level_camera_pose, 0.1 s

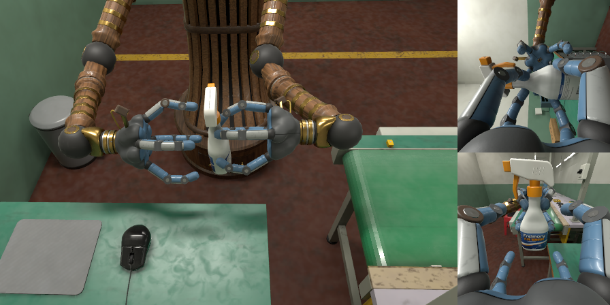R -111 621 530, 100 2 0, -2 71 -70, 148, tips 0 -84 179, 83 0 179, 0 83 179, -83 0 179. L -33 590 528, -100 2 3, 3 71 71, 74, tips 0 65 179, 26 2 178, -1 -29 178, -67 2 179. Camera 801, -2 78 62, 100 3 0
R472655382600502500498571430148t500500500i500500500m500500500r500500500 L492648382400502503503571571074t500500500i500500500m500500500r500500500

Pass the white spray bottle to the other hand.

R480656382600501500500571430148t500499500r499500500 L492647382400502503503571571059t499484497i488497494m505514493r522509496
